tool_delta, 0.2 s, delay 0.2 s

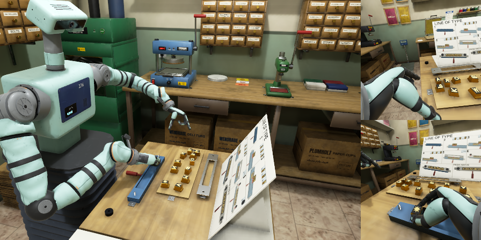R -104 600 913, 22 68 70, 96 -2 -29, 9, tips 14 25 104, 14 56 105, 6 37 53. L 5 525 1097, 3 79 -61, -100 0 -6, 60, tips 13 11 103, 13 -88 104, 5 -37 64. Base. Camera 631, 1 40 92, 100 -1 0

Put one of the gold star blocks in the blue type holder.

R500500500500500500502t500499500i500501500m500500500 L509497515481493526480t500487501i500513501m500500499 B500500500
